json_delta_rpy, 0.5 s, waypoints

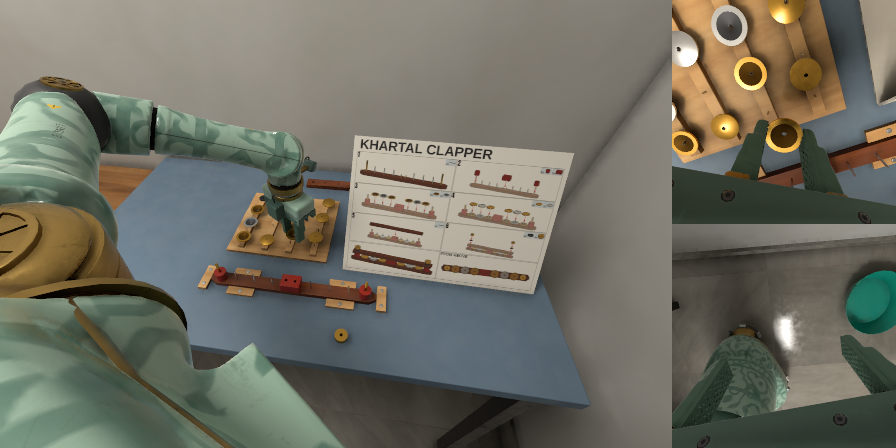R 47 -493 764, -1 0 -100, -72 -69 1, 110. L 392 446 895, 1 1 -100, 0 -100 -1, 32. Base. Head 43 46. Camera 116 55 1402, 51 48 -72, 68 -73 0

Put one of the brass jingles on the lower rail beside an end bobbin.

{"right": {"position": {"x": 0.0, "y": 0.1, "z": 0.0}}, "left": {"position": {"x": -3.1, "y": -98.8, "z": 14.1}, "rotation": {"roll": -0.1, "pitch": 0.5, "yaw": -31.7}, "grip": 0.00}, "head": {"pan": -0.1, "tilt": 0.0}}
